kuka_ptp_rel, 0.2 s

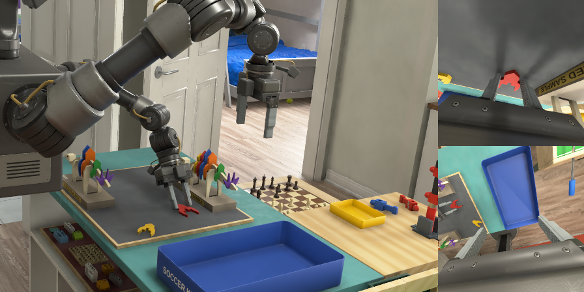R joints 136 20 -131 83 -75 45 142, 567 -264 1164, 0 0 -100, 0 -100 0, 110. L joints 80 30 -108 76 -38 15 59, 610 146 788, 9 -54 -84, 99 16 0, 43. Torso joints 714. Camera -279 -1478 1577, 50 81 -30, 86 -50 9

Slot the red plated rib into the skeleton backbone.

R: PTP_REL {A1 -0.05, A2 -0.06, A3 -0.05, A4 -0.12, A5 0.00, A6 0.04, A7 -0.07}
L: PTP_REL {A1 0.00, A2 -0.04, A3 -0.04, A4 0.04, A5 0.04, A6 -0.23, A7 -0.06}
